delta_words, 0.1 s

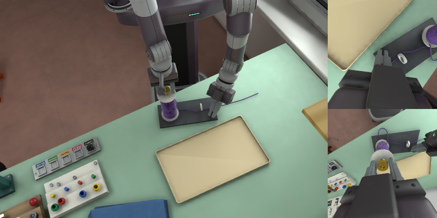R -89 893 586, 0 100 0, 98 0 18, 38. L 86 1061 572, -34 81 -48, -82 0 57, 5. Base. Camera 1089, -9 87 49, 99 11 0

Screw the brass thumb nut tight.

R near 1 close 7 L right 1 down 5 away 1 tipaway 0 open 3 B500500500
